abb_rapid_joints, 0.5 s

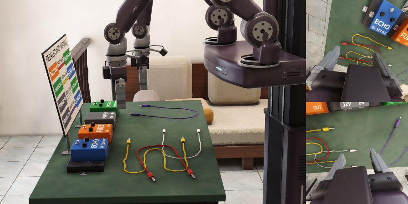R joints 20 29 22 119 1 10 -14, 349 -290 197, 0 0 -100, -13 -99 0, 70. L joints -12 43 6 93 0 38 12, 498 92 249, 0 0 -100, 0 -100 0, 94. Torso joints 847. Base. Camera 686 1648 703, -18 -94 -28, -98 20 -3
T_ROB_R: MoveAbsJ [19.6,29.0,22.2,118.5,1.4,10.3,-13.7], vmax, fine, tool0;
T_ROB_R: g_MoveTo 70.0;
T_ROB_L: MoveAbsJ [-12.5,43.1,5.7,92.8,0.0,38.4,12.4], vmax, fine, tool0;
T_ROB_L: g_MoveTo 94.0;
Set_torso [846.6];
Set_base [0.0,0.0,0.0];

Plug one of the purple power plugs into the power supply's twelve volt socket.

T_ROB_R: MoveAbsJ [38.4,46.2,21.4,100.6,0.0,11.2,-17.2], vmax, fine, tool0;
T_ROB_R: g_MoveTo 52.0;
T_ROB_L: MoveAbsJ [-12.5,43.0,5.7,92.9,0.0,38.4,12.5], vmax, fine, tool0;
Set_base [-0.1,0.0,0.0];
